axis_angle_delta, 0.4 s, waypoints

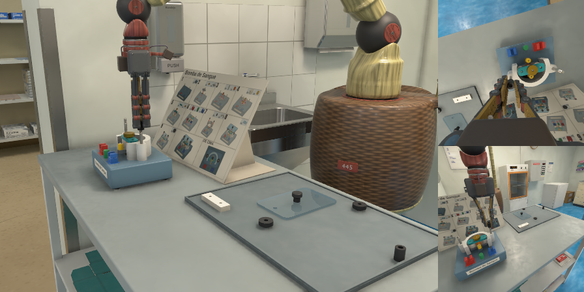R 628 -410 171, -1 -1 -100, -53 -85 1, 15. Camera 1337 393 401, -76 -58 -28, -61 79 0

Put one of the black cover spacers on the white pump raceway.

position: 0.0 0.0 -1.9; rotation: 0.72 -0.70 0.00 0.5; gripper: 0.7
